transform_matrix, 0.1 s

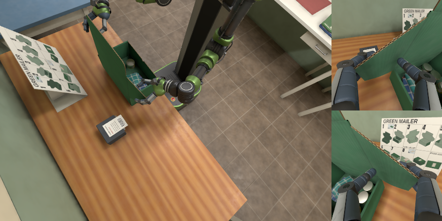R 575 -240 245, 83 37 -43, 41 -91 0, 48, tips 0 -32 146, 12 32 147, -12 34 147. L 581 198 245, 82 -38 -43, -41 -91 0, 48, tips 0 32 145, 12 -32 147, -12 -34 147. Base. Camera 727 479 934, -28 -19 -94, -79 60 12
right matrix: 0.391 0.407 0.826 0.575 0.174 -0.914 0.367 -0.240 0.904 0.001 -0.428 0.245; gripper: 0.048; thumb: 0.000 -0.032 0.146; index: 0.012 0.032 0.147; middle: -0.012 0.034 0.147
left matrix: 0.389 -0.414 0.823 0.581 -0.174 -0.910 -0.376 0.198 0.905 0.003 -0.426 0.245; gripper: 0.048; thumb: 0.000 0.032 0.145; index: 0.012 -0.032 0.147; middle: -0.012 -0.034 0.147
base: 0.000 0.000 0.000

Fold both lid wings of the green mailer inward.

right matrix: 0.398 0.371 0.839 0.565 0.158 -0.928 0.336 -0.231 0.904 -0.001 -0.428 0.245; gripper: 0.045; thumb: 0.000 -0.032 0.145; middle: -0.012 0.028 0.147
left matrix: 0.395 -0.382 0.835 0.571 -0.160 -0.924 -0.347 0.190 0.904 0.003 -0.426 0.244; gripper: 0.046; thumb: 0.000 0.033 0.146; middle: -0.012 -0.029 0.147
